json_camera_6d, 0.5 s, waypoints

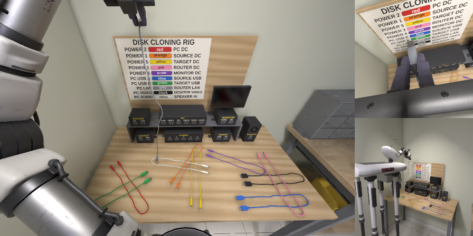R -108 -281 379, -1 0 100, 100 -2 1, 14. Base. Camera 678, 0 -79 -61
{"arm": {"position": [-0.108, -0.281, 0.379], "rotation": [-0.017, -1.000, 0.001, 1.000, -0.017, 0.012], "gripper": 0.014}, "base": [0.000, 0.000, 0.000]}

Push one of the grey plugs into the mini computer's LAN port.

{"arm": {"position": [-0.108, -0.295, 0.369], "rotation": [-0.018, -1.000, -0.003, 1.000, -0.018, 0.014], "gripper": 0.000}, "base": [0.000, 0.000, 0.000]}
